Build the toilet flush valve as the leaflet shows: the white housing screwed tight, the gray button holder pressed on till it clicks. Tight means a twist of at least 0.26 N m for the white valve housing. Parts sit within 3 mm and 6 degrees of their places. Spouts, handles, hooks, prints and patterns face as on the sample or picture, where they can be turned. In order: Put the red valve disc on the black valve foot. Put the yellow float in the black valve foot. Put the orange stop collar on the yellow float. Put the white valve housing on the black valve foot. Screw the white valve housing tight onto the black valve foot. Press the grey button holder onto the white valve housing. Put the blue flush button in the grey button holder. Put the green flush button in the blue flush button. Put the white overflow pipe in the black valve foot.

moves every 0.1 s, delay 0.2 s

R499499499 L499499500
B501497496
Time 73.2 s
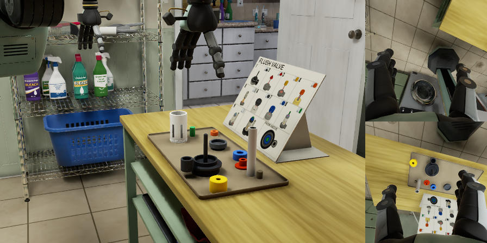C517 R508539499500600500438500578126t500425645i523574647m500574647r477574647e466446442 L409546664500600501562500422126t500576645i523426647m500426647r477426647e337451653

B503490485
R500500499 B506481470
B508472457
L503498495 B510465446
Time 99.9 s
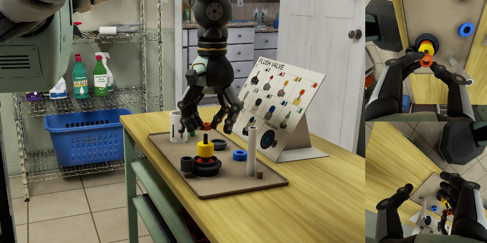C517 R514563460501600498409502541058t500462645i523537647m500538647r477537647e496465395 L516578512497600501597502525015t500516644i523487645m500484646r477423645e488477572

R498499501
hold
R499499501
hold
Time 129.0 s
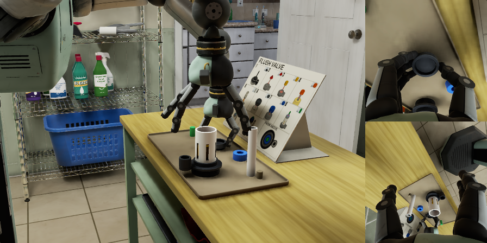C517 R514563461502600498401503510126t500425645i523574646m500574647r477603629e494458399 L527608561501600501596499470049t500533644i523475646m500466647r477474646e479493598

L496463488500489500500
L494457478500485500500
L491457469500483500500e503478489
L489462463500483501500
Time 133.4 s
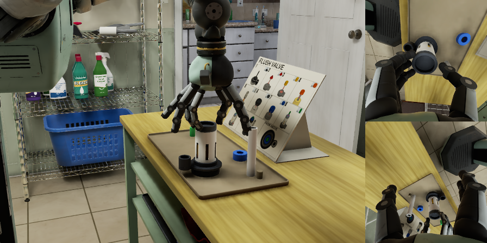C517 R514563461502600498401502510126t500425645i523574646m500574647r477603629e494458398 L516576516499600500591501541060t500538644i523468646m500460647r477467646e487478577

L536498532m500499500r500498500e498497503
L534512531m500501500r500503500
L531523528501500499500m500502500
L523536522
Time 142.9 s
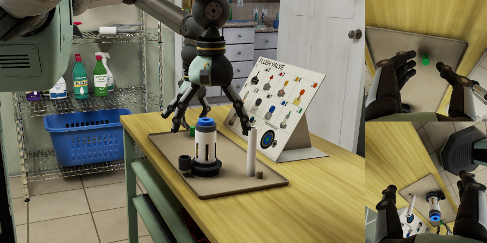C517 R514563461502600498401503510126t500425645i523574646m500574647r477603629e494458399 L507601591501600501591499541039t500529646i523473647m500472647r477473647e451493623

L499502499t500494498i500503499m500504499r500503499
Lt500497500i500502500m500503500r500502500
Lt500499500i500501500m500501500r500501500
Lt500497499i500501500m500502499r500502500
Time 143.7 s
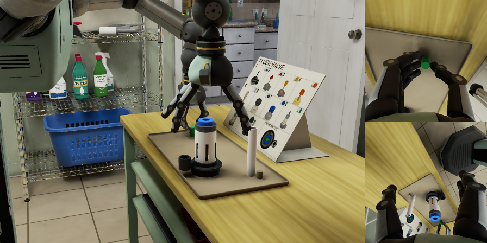C517 R514563461502600498401503510126t500425645i523574646m500574647r477603629e494458399 L507604591501600501591499541017t500517644i523482646m500482646r477483646e451496624

L499495499m500508497r500502499
L500487497500499500500i500501500
L501477489m500509498r500501500
L501467477500499500500
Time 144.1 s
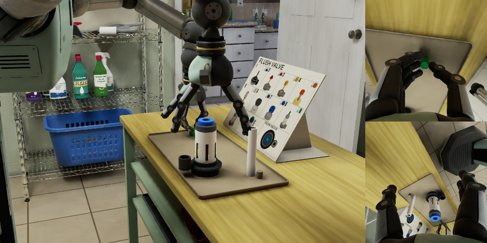C517 R514563461502600498401503510126t500425645i523574646m500574647r477603629e494458399 L507604591501600501592499539015t500514644i523487645m500482647r477487645e451496624

L502463465
L503464457
L504468454500500500500e524480480
L504470452e526472475
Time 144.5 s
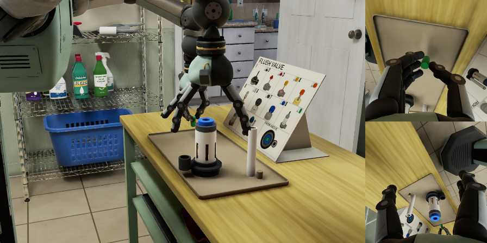C517 R514563462502600498401503510126t500425645i523574646m500574647r477603629e494458399 L508591582501600500591499541015t500514644i523487645m500482647r477487645e453491622

L503472452e526474472
L503473451e525479471
L504475450e524475466
L504477449t500496499m500509497e523475463
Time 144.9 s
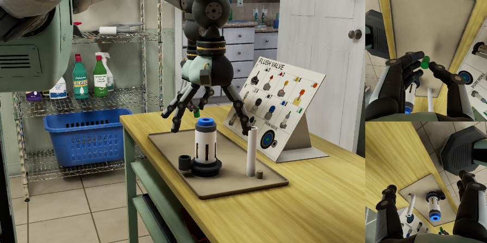C517 R514563461502600498401502510126t500425645i523574646m500574647r477603629e494458399 L510578561502600501591498541015t500514644i523487645m500482648r477488645e464481612

L504479449e522483464
L504480449500500499500e521488463
L504482448e520488460
L503487450e516483457
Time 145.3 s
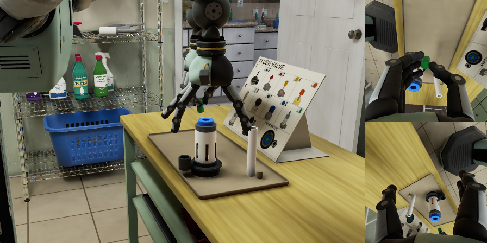C517 R514563461502600498401503510126t500425645i523574646m500574647r477603629e494458399 L512568539501600501591499541015t500515644i523487645m500482647r477488645e474471597

L503493458t500496499e512487462
L502501473e509498475
L500504486
Lt500496499m500508497
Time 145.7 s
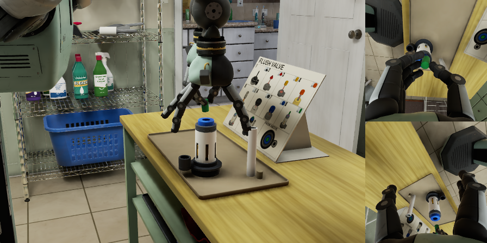C517 R514563461502600498401502510126t500425645i523574646m500574647r477603629e494458399 L515562518502600501591497541015t500515644i523487645m500482647r477488645e481464579

L499500501
Lt500497499m500507497
Lm500506498r500499500
L499500500
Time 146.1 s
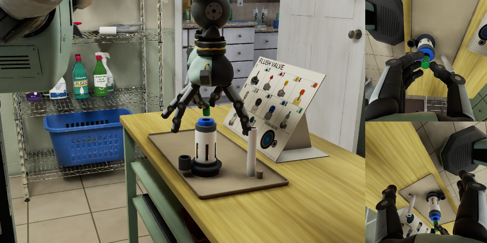C517 R514563461502600498401502510126t500425645i523574646m500574647r477603629e494458399 L515564514502600501591498541015t500515645i523487645m500483647r477488645e483465575

L499500500499500500500m500507498
L500501501498500503500
L500504502498500505500t500496499
L500507501498499504500
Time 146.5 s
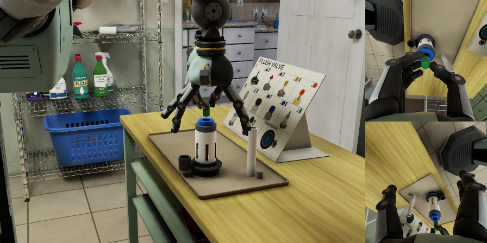C517 R514563461502600498401502510126t500425645i523574646m500574647r477603629e494458398 L515564514502600500591498541015t500516645i523487645m500483647r477487645e483466576

L499509500r500501500
L499510500
L499511500
L498510501
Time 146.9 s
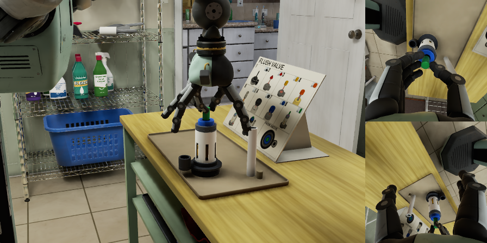C517 R514563461502600498401502510126t500425645i523574646m500574647r477603629e494458398 L515567514497600497591504541015t500516645i523487645m500483647r477487645e484468577

L499507501t500497499i500499500m500506498r500499500
L499504501500500500500
L499501500
hold
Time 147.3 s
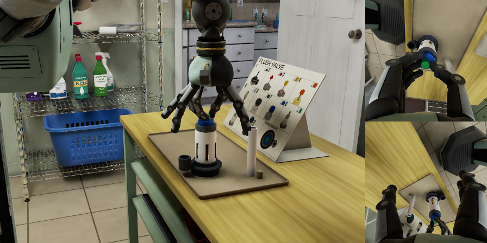C517 R514563461502600498401502510126t500425645i523574646m500574647r477603629e494458398 L515571515497600498591504541015t500516645i523487645m500483647r477487645e485471577

Lt500496499m500507498
R500500501t500502500i500498500m500498500 Lt500497499m500505498
R502499504500498501500t500505500i500494500m500494500 L498500500500502500500t500499500m500502500
R505499509501494502500t500508500i500491500m500491500 Lt500501500m500499500
R511500518502489503500t500510500i500490500m500490500 L499500500500502500500i500499500r500499500
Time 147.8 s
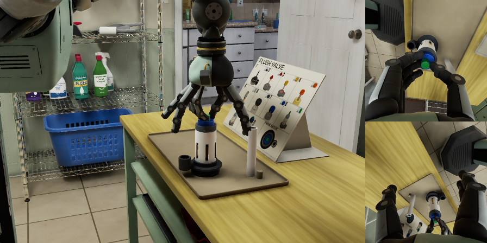C517 R514563461502600498400502509126t500426645i523573647m500573647r477603629e494458399 L515571514497600498591504541015t500516645i523486646m500483647r477487645e485471576

R517501526504484504500t500510500i500490500m500490500 Lt500502500i500498500m500499500r500498500
R521502532505480504500t500509500i500489500m500490500
R523503534506479504500t500507500i500489500m500490500 L499499502t500504500i500496500m500497499r500496500
R524504535507478504500t500506500i500489500m500490500 L497495504499502502500t500510500i500493500m500494499r500493500
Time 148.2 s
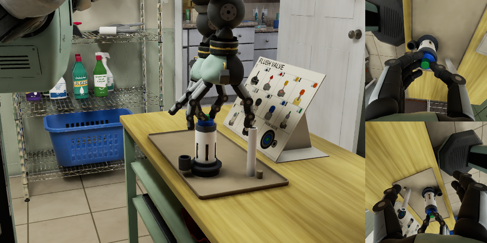C517 R520563470496600502401496490107t500436646i523560647m500561647r477603629e497459405 L515572514497600498592504539018t500516645i523485646m500481647r477486645e485471576

R524505534508478504500t500506500i500489500m500490500 L496491509497506503500t500514500i500489501m500491500r500489501
R523505535509478504500t500507499i500488500m500490499e511509536 L497488522492518506500t500513500i500487501m500489500r500487501
R522506535509479503500t500508499i500488500m500490499e510511537 L499489535487531510500t500512500i500486501m500489500r500486501
R522507535509479502500t500509499i500488500m500489500 L510491538483537511500t500511500i500486500m500488500r500486500
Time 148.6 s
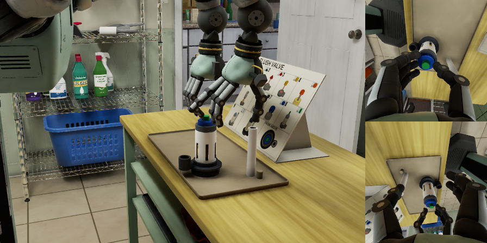C517 R531566486486599509410491457088t500443646i523548647m500549647r477603629e503463418 L514569517493600495595508531033t500526645i523478646m500475647r477478646e484470578

R521508533509479502500t500509500i500489500m500489500 L520495531481538509500t500512500i500487500m500488500r500487500e501500498
R520509529509480501500t500509500i500495500m500489500 L522509509479538507500t500513500i500487500m500488500r500487500e513507479
R516510525509483501500t500510500i500495500m500495500 L517523487477536505500t500512500i500490500m500490500r500489500
R509509517507489500500t500510500m500496500 L507529475475535504500t500508500m500494500r500493500
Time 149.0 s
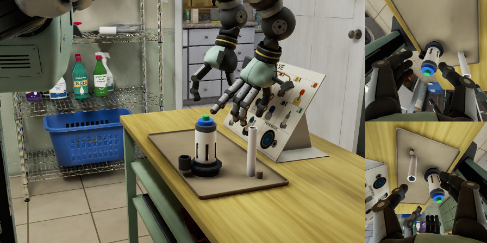C517 R540569502476596516429494430067t500452645i523534647m500537647r477603629e506468435 L520567532471593479594523473059t500538645i523462646m500461647r477462646e480469586

R503507509504493500500t500510500i500498500m500498500 L498528473475532503500r500497500
R500503503t500502500i500497500m500497500 L494521478479524501500
Rt500508499i500493499m500492499r500496503 L494514485485516500500
Rt500502500i500500499m500499500r500500499 L496506493492508500500
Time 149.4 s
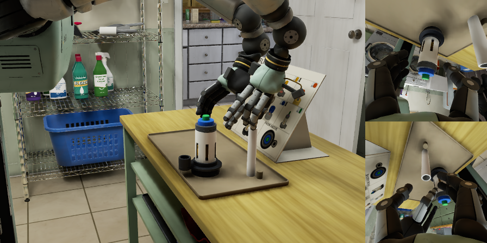C517 R544573509472594519442499419052t500462645i523531647m500532647r477603629e507475445 L522579521452581466566508425075t500547645i523454646m500454647r477454647e489479572

Ri500500499m500499500r500501499
Rt500502500i500504500m500503500
Rm500502500r500501500 L498500500
R498501499i500499501m500499500
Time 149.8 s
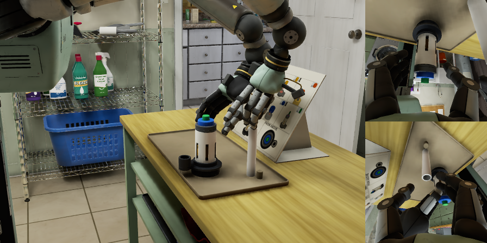C517 R544573509472594519441499419046t500465645i523529646m500529646r477602629e507475445 L521581519448577463557500418075t500547645i523454646m500454647r477454647e491484569

R498508498t500504500i500495500m500494500
R499516497t500508500i500491500m500491500
R499518498t500511500i500489500m500489500e505519501
R499514499t500512500i500488500m500489500
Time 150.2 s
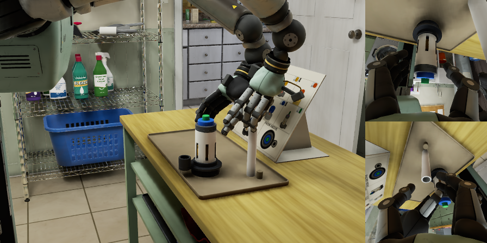C517 R544576509472594519441499419042t500468645i523528646m500527646r477603629e508476445 L521581519448577463558500418075t500547645i523454646m500454647r477454647e491484569

R499507499t500512500i500488500m500489500
Rt500512500i500493500m500495500r500500499
Rt500505500i500495500m500501500
Rt500502499i500499500m500496499
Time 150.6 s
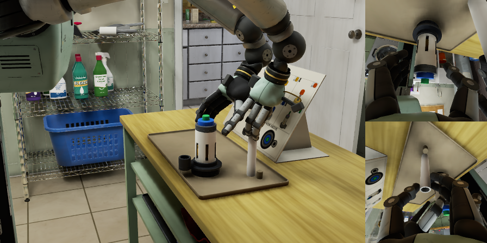C517 R544581509472594519441499419019t500479645i523515647m500516647r477602630e509481445 L521581519448577463558500418075t500547645i523454646m500454647r477454647e491484569

Rt500505497i500496498m500490497r500500499
Rt500509495i500493496m500486495r500498502
Rt500512495i500492497m500486495r500496503
Ri500494498r500495504
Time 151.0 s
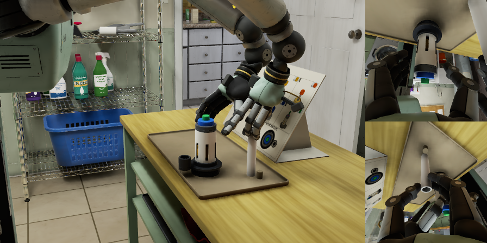C517 R544581509472594519441499419018t500481645i523511646m500517647r477598634e509481445 L521581519448577463558500418075t500547645i523454646m500454647r477454647e491484569

Rm500486495r500494504
Rr500494504
R499495500 L498501498t500497500i500504500m500503500r500504500
R499488500r500495503 L495505496t500493500i500507500m500506500r500507500
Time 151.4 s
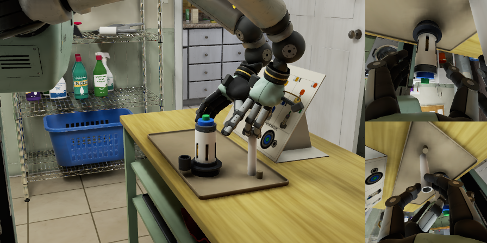C517 R544581509472594519441499419017t500483644i523505643m500517647r477592638e509481445 L521581519448577463558500418075t500547645i523454646m500454647r477454647e491484569

R495481493500497499500m500485495r500495503 L492509494t500490500i500510500m500510500r500510500
R490476481499490498500e496481489 L489512493t500489500i500512500m500511500r500511500
R479476475499484498500r500496502e495478486 L489513492500499500500t500499500i500501500m500501500r500501500
R466479477498480499500e492475486 L491511494t500495500i500503500m500502500r500503500
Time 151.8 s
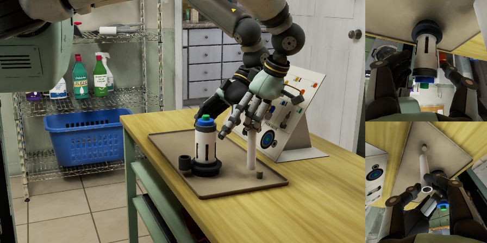C517 R543575507472594518445500417017t500483644i523504643m500517647r477586642e508477443 L519585517448577464557500418063t500541645i523461646m500461647r477461647e491485570

R455483484498477499500 L494506496t500498500i500502500r500502500
R449485492498476500500m500484494r500497501 Lt500495500i500505500m500501500r500505500
R448488501498476500500 Lt500499500i500501500r500501500
R448491508497476501500r500497501 Lt500496499i500501500m500503499r500501500
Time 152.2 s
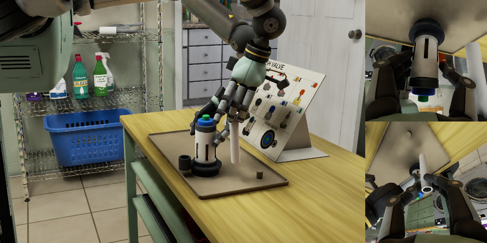C517 R527567497470595506473498404017t500483644i523504643m500518647r477583643e505466436 L516589515448577463558500419057t500537645i523466647m500463647r477465647e491489571

R452494516498477502500r500497501 L499500500t500494498i500502499m500505499r500502499
R457497525498478503500 Lt500493498
R468501526498482503500 Lt500491498i500505499m500507499r500505499
R482503522499487503500 Lt500492499
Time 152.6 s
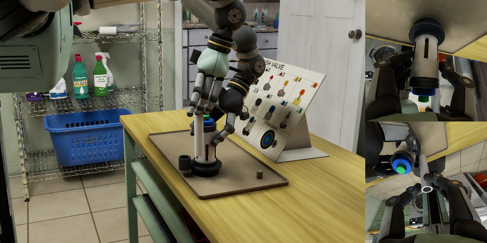C517 R506564501469595492509495401017t500483644i523504643m500518647r477579644e500457441 L516589515448577463558500419053t500534644i523467646m500463647r477467646e491489571

R493504513500493502500 Lm500507499
R498504505 Li500504500r500503500
R499503500
R499502499
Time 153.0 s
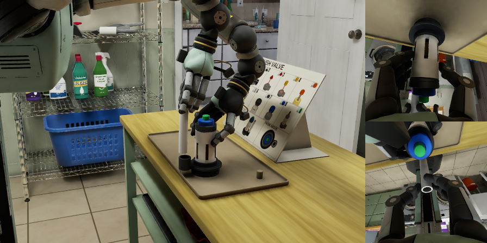C517 R499566509468594485525493403017t500483644i523504643m500518647r477578645e497458455 L516589515448577463558500419052t500533644i523468646m500464646r477468646e491489571

R499501499
hold
hold
R500500499499499499500
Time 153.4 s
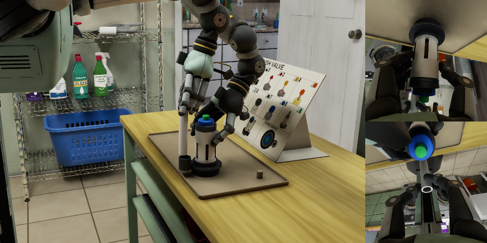C517 R499567509468594485525493403017t500483644i523504643m500518647r477578645e498458455 L516589515448577463558500419052t500533645i523468646m500464646r477468646e491489571

R500501499498499498500
R500503499498499498500
R499504499
R499505499500500500500
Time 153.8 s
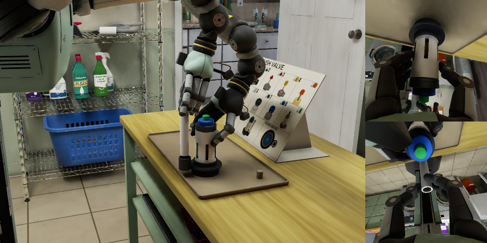C517 R500567509470594483526491404017t500483644i523504643m500518647r477578645e497458457 L516589515448577463558500419052t500533645i523468646m500464646r477468646e491489571

R499506499t500509497m500483493
R499505499
R499505499
hold
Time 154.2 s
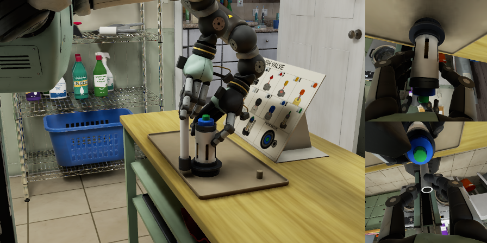C517 R500570508470594483526491404017t500483644i523504643m500517647r477578645e497460458 L516589515448577463558500419052t500533645i523468646m500464646r477468646e491489571

hold
hold
R499502499500507500500
R499502499500515500500
R500501498500518501500
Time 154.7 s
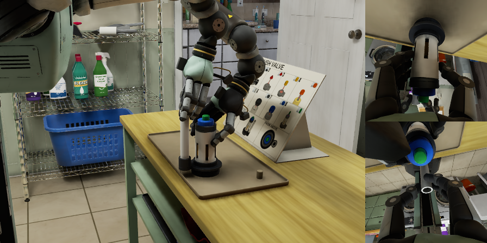C517 R500570508470594483526491404017t500483644i523504643m500517647r477578645e498460458 L516589515448577463558500419052t500533645i523468646m500464646r477468646e491489571

R500501498499519501500
R499501498499520500500
R499501498499520500500
R500501498500519500500
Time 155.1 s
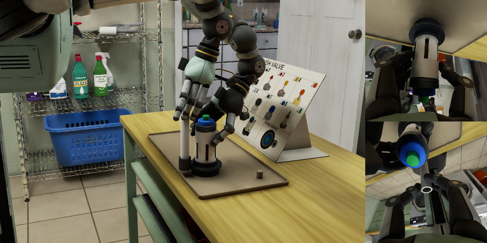C517 R500570509466594491502491400017t500483644i523504643m500517647r477578645e502463451 L516589515448577463558500419052t500533645i523468646m500464646r477468646e491489571

R500500498500518500500
R499500499500511501500
hold
hold
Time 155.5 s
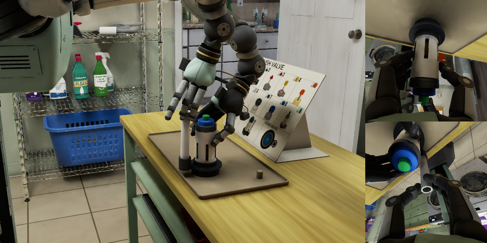C517 R500571509466594500475491404016t500483644i523503643m500517647r477578645e505467441 L516589515448577463558500419052t500533645i523468646m500464646r477468646e491489571

R497504500t500513495i500498499m500481492r500501500 Lt500490498i500504499m500507499r500504499
R495507500t500522490i500491496m500474488r500503499 Lt500489498i500505499m500508499
R496511499t500527486i500488494m500470485r500501500e501504505 Lt500488498i500506499m500509499r500505499
R498514499499501500500i500490495m500469484e502506506
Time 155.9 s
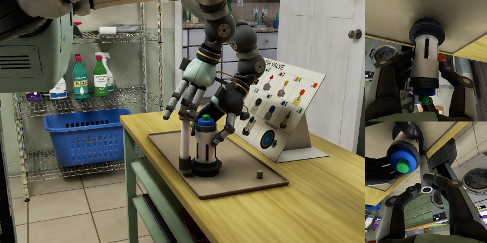C517 R500571509465594501472491405016t500483644i523503642m500517646r477578645e506468441 L516589515448577463558500419052t500533645i523468646m500464646r477468646e491489571

R499515499t500525487i500497499m500467483r500498501
R499515499t500522489i500503503m500464481
R499514498i500505504
R500512498
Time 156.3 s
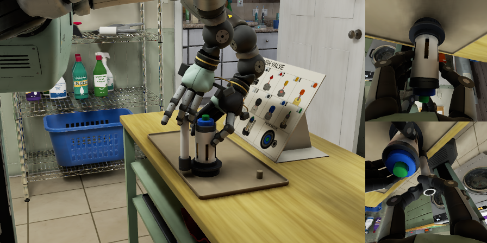C517 R499575509465594501471490405013t500488642i523493637m500519647r477579645e506470442 L516589515448577463558500419051t500533645i523469646m500464646r477469646e491489571

Lt500490498i500505499m500508499
R499507499t500522488i500498499m500471488r500499500
hold
hold
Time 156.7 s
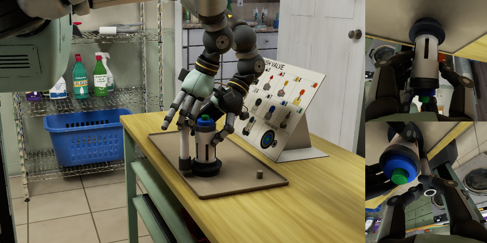C517 R499577509465594501471490405012t500489642i523494639m500519647r477578645e507472443 L516589514448577463558500419051t500533645i523469646m500464646r477469646e491489571

R500503500499501499500t500515492i500500499m500476491 L500499500t500492499i500504500m500506500r500503500
R500500501499502499500t500503499i500501501m500490498 L499498500t500497500i500501500m500502500r500501500
R499500501t500497501i500502501m500499499 Lt500501500i500499500m500499500r500499500
R499500500
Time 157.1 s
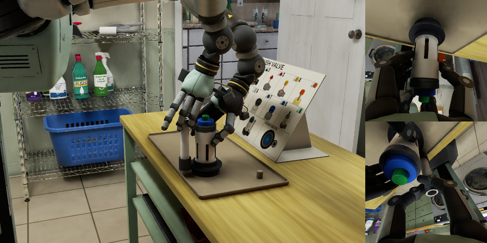C517 R499578509465594501470489405012t500492640i523492638m500521648r477577645e507472443 L516589514448577463558500419051t500533645i523469646m500464647r477469646e491489571

Rt500497501i500503501m500498499 Lt500501500i500499500m500499500r500499500
R499499499t500497500m500499499 L499498499t500501500i500499500m500499500r500499500
R499494499501499500500t500496500i500506501m500501499 L502495501t500503500i500497500m500497500r500497500
R498486499501498500500t500490502i500517505m500504499r500509496 L506489505t500508500i500493500m500494500r500493500
